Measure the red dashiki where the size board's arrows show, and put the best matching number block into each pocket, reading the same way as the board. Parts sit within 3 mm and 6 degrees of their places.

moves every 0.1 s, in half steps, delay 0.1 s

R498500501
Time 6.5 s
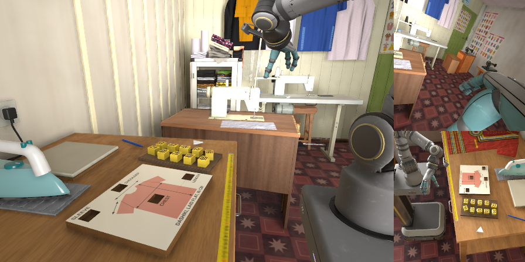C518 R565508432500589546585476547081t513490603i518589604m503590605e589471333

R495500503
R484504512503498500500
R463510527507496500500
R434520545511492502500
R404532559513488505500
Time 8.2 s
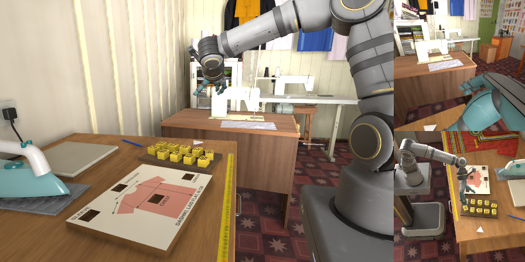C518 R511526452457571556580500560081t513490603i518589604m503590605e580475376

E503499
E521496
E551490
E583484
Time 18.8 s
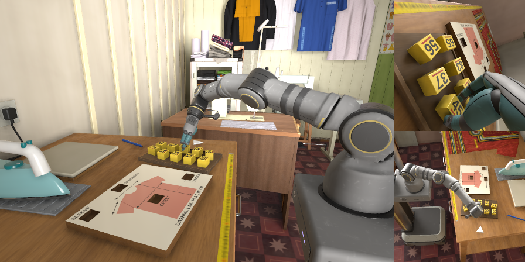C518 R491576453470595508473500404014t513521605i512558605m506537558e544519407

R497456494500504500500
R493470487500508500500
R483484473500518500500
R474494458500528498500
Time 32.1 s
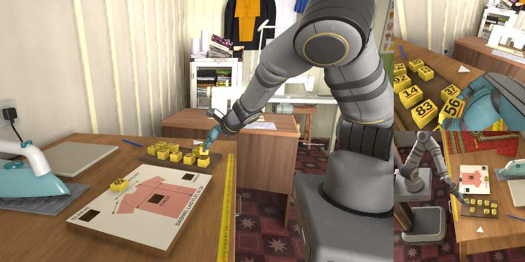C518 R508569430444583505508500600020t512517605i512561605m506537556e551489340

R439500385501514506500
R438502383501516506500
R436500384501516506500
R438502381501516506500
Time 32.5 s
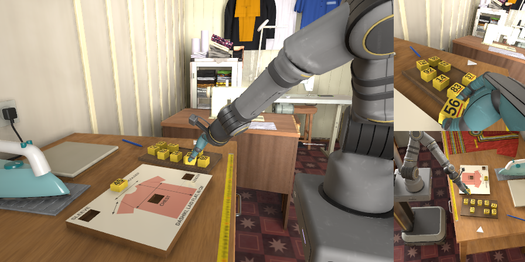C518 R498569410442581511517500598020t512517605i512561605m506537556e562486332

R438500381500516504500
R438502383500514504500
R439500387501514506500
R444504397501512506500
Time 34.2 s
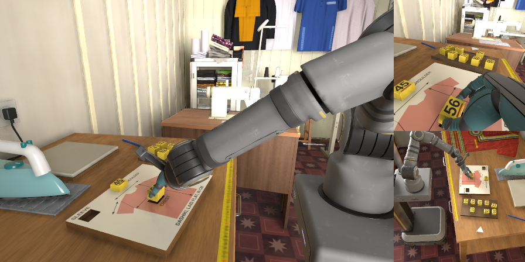C518 R479575374440577522533499594020t512517605i512561605m506537556e563498319

R502508502
R504506502
R504506502498500498500
R500506502497500494500
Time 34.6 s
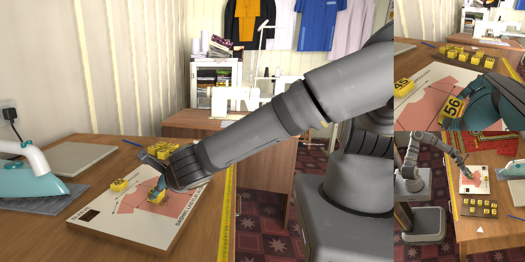C518 R479576374440577522533499594020t512517605i512561605m506537556e563500317

R496508502497500488500
R494506505494500484500
R494504505495500486500
R494502505495500488500
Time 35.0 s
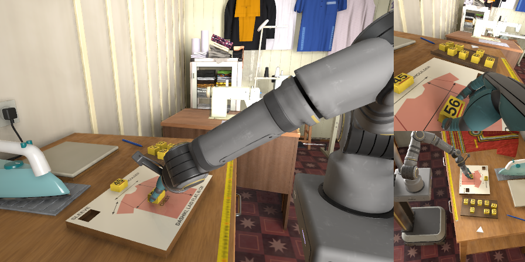C518 R479577374445581520533499594020t512517605i512561605m506537556e561499319

hold
hold
hold
Rt501505499i501495499
Rt500502500i500498500
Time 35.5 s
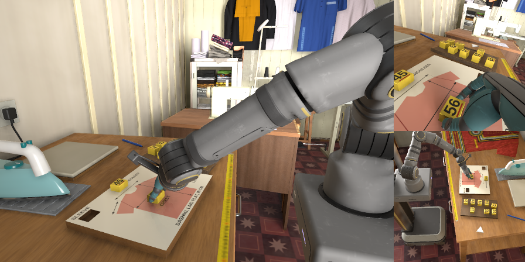C518 R478578374448583519533499594020t512517605i513561605m506537556e559498321

Rt500499500i500501500
Rt500499500i500501500
Rt500498500i500502500
Rt500497500i500502500
Rt500495500i500505500m500500501
Rt500496500i500504500m500500504
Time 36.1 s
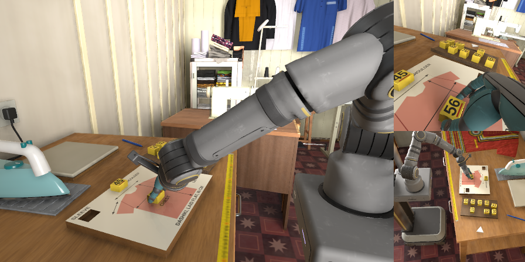C518 R478578374448583519533499594024t512514605i512564605m506537556e559498321

Rt500498500m500500505
hold
R500498502m500500503
R500492502
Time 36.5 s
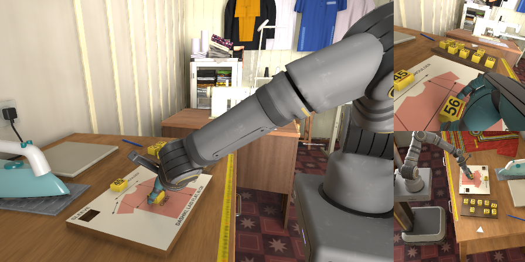C518 R478578374448583519533499594029t512511605i512568605m506537561e559498321

R500484502
R499468506
R499454514500502500500
R496454537500504502500
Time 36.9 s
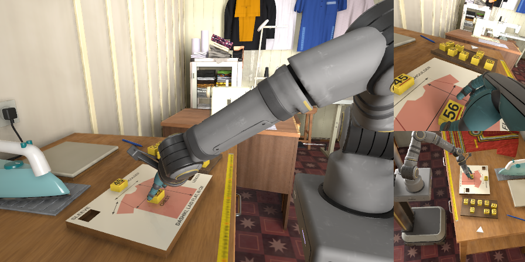C518 R478574375448583519533499594029t512511605i512568605m506537562e560497322

R492466563500506504500
R489482594503510506500
R485492614503512506500
R484498624503512506500
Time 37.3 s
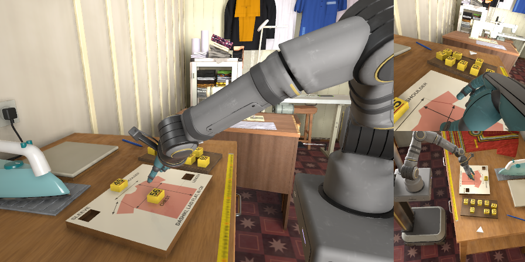C518 R477569386447582522537500593029t512511605i512568605m506537562e559494325

R484500628503512508500
R484500628503512508500
R484500628503512508500
R484500628503512508500
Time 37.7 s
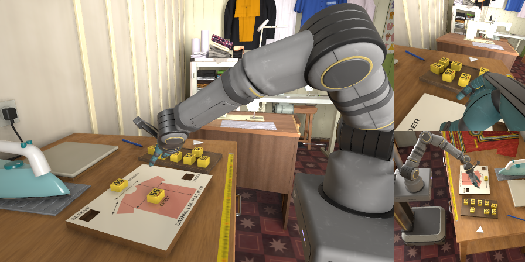C518 R474569408446580527544500590029t512511605i512568605m506537562e549497332

R486500630505512508500
R484500628505512508500
R486502626505512508500
R487508614503512506500
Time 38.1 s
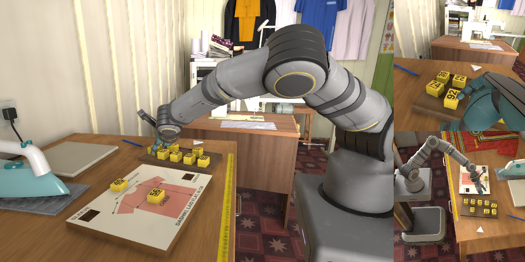C518 R471569430445577533551500586029t512511605i512568605m506537562e540501343

R489510597503510506500
R492510567502506504500
R496508541502504502500
hold
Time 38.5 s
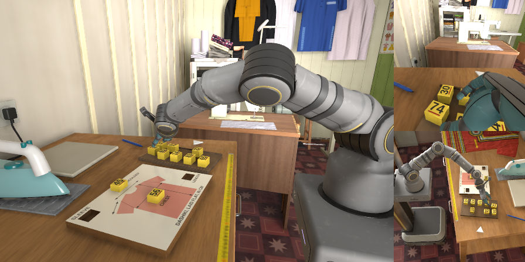C518 R469570446445575537555500583029t512511605i512568605m506537562e534506354

hold
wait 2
R494502505t500505500i500495500
R487506509
R477516516
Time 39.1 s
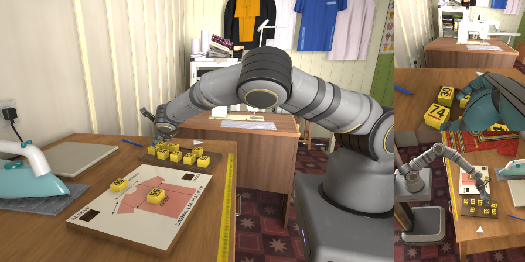C518 R469571447445575537556500583027t512512605i512567605m506537562e533508355

R472526521t501514497i501487497m500500498
R474532519t500501500i500499500m499500500
R479532514
R489526507m500500501
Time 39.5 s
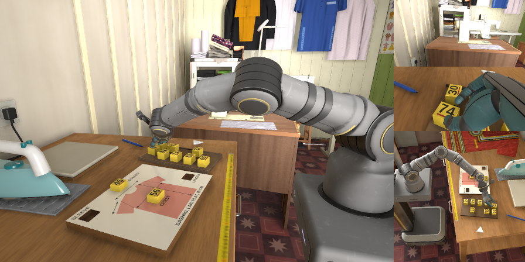C518 R464575450445575538556500583013t513521604i513557604m505537561e530513360

R496516504
hold
hold
hold
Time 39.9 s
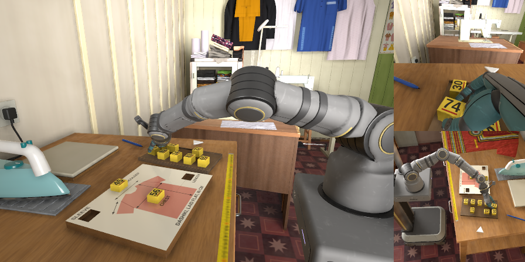C518 R463578451445575537556500583020t512516605i513562605m505537562e529516361

R500500500t500504500i500496500
Rt500506500i500494500
Rt500506500i500494500
Rt500506500i500494500
Rt501504499i501496499
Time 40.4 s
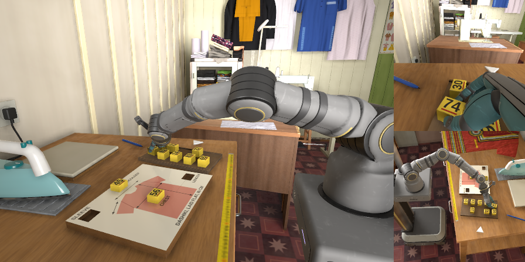C518 R463578451445575537556500583014t512520605i512558606m505537562e529516361

Rt501506498i501494498m500500498
R500498502i501494498m500500497
R500492502t501508499i501492499
R500482502m500500497
R500464502e508476503
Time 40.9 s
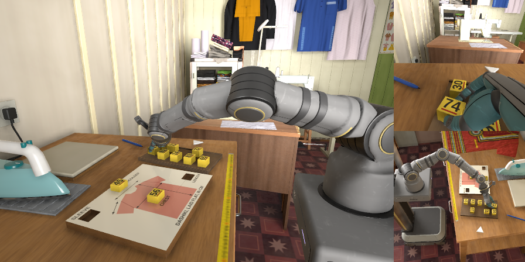C518 R463578451445575537556500583014t513521604i513557605m506537560e529516361

R500450500e514464503
R504454498500496500500t500507498m500500498
R507468493500492500500
R515484485500480500500
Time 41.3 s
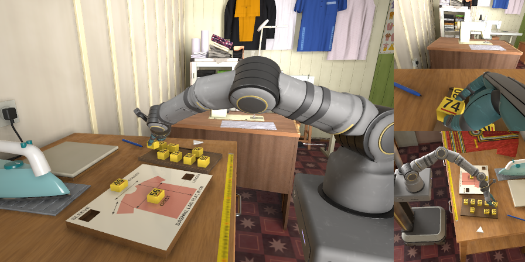C518 R463571451445575537555500583013t513521605i513557606m506537557e531511362

R522492476500470500500
R529496469498460498500
R531498465498456498500
R533500463498454498500
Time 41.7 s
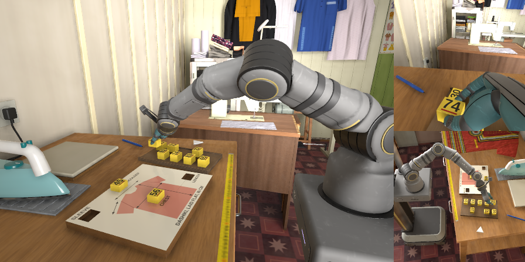C518 R466569447440575528542500591013t512521605i513557606m506537556e535503358

R532500461500452498500
R532500461500452498500
R530500461500452496500
R530500461500452496500
